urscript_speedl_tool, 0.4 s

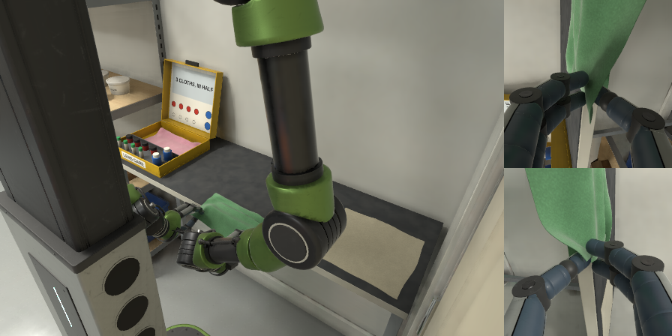R -2 710 709, 57 26 78, 15 -97 21, 0, tips 0 -6 146, 12 7 147, -12 11 147. L -162 711 825, 57 26 78, -15 97 -21, 0, tips 0 7 146, 12 -8 147, -12 -7 147. Base. Camera 718, 1 54 84, 100 -2 0

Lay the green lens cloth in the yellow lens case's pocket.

speedl(in_tool([0.000, -0.007, 0.000, 0.00, 0.00, 0.00]), a=5) # right
rq_move(255) # right
set_thumb([0.000, 0.006, 0.000]) # right
set_index([0.000, -0.007, 0.000]) # right
set_middle([0.000, -0.017, 0.001]) # right
speedl(in_tool([0.000, 0.007, 0.000, 0.00, 0.00, 0.00]), a=5) # left
rq_move(255) # left
set_thumb([0.000, -0.017, -0.009]) # left
set_index([0.000, 0.013, -0.006]) # left
set_middle([0.000, 0.015, -0.007]) # left
set_base([0.000, 0.000, 0.000])
